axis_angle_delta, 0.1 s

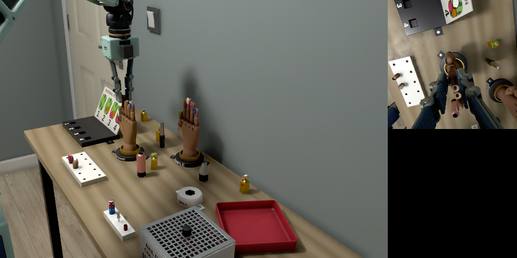R 523 433 200, 2 1 -100, 100 3 2, 20. Base. Camera 65 -604 575, 53 75 -40, 82 -57 3

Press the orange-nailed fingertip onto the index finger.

position: 0.0 0.0 0.0; rotation: 0.48 0.88 0.05 0.2; gripper: 2.9
